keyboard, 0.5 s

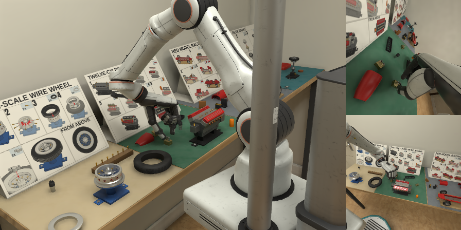R -50 592 1258, 24 96 -12, 73 -9 68, 11, tips 21 44 176, 22 89 178, 9 62 105, -14 57 93, -30 55 84. Base. Camera 641, -2 38 92, 100 5 0

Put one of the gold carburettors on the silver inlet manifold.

> f12 x10 thumb -1 -4 2 index -1 3 2 middle -1 1 3 ring 0 0 2 little 0 0 2
